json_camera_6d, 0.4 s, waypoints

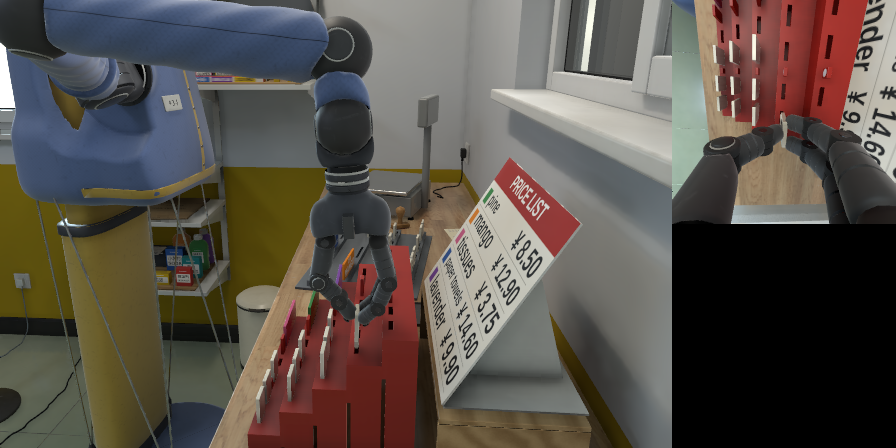R 30 121 812, 8 95 30, 99 -5 -9, 0, tips 0 -11 176, 15 11 178, -15 11 177. Base. Camera 586, -1 -95 -30
{"arm": {"position": [0.030, 0.121, 0.812], "rotation": [0.071, -0.301, 0.951, 0.995, -0.052, -0.091], "gripper": 0.000, "thumb": [0.000, -0.011, 0.176], "index": [0.015, 0.011, 0.178], "middle": [-0.015, 0.011, 0.177]}, "base": [0.000, 0.000, 0.000]}

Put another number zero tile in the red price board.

{"arm": {"position": [0.030, 0.124, 0.814], "rotation": [0.086, -0.302, 0.949, 0.993, -0.047, -0.104], "gripper": 0.000, "thumb": [0.000, 0.012, 0.162], "index": [0.015, -0.009, 0.168], "middle": [-0.015, -0.008, 0.168]}, "base": [0.000, 0.000, 0.000]}
